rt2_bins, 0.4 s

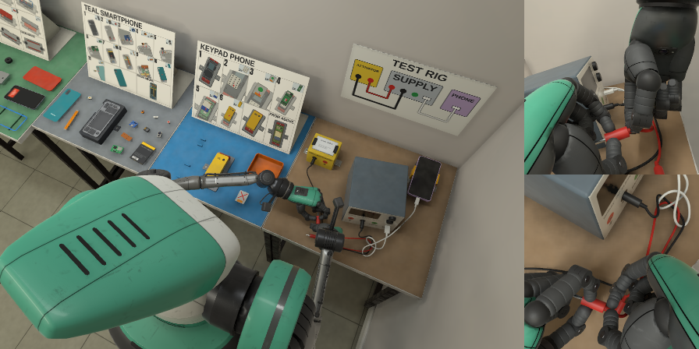R 349 -211 870, 24 64 -73, 29 -77 -57, 0, tips 18 38 106, 20 53 108, 7 43 71, -10 40 63, -21 40 56. L 375 -214 873, -23 -57 -79, -30 81 -50, 1, tips 18 -34 106, 19 -55 108, 7 -45 63, -10 -43 55, -22 -42 51. Base. Camera -41 -230 1988, 40 20 -89, 38 -92 -4

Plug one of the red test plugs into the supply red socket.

0 128 128 128 128 128 128 255 128 128 128 128 128 128 128 128 125 128 128 126 128 128 127 128 128 128 128 128 128 241 128 132 128 127 123 129 128 128 128 128 128 128 128 128 128 128 128 128
